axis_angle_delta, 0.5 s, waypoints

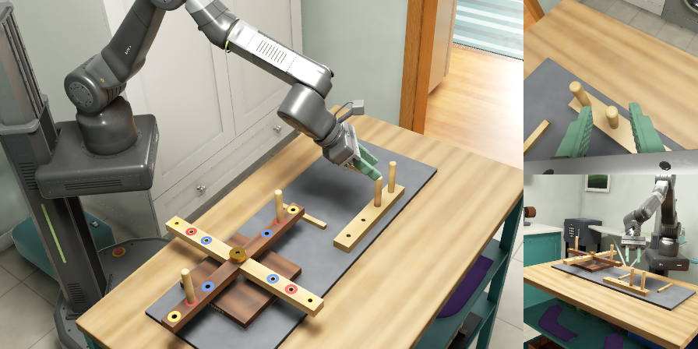R 710 -354 144, 68 -3 -73, -4 -100 0, 38. Camera 485 -1423 1013, -1 78 -63, 100 -4 -8

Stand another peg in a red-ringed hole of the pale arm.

position: 1.4 -0.1 -4.6
